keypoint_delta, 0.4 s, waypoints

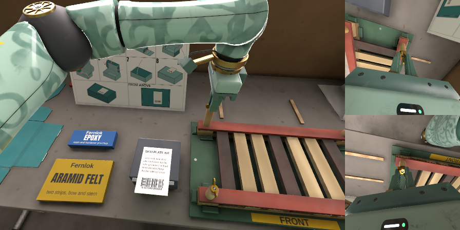R 496 354 52, 0 100 1, -95 0 -31, 13. L 109 323 288, -2 100 0, 4 0 100, 13. Base. Head 5 52. Camera 1291, 0 79 61, 100 0 0

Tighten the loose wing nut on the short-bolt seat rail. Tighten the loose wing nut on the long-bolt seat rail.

R500500499483500478514500523 L499499500518501480487501525 B500501500
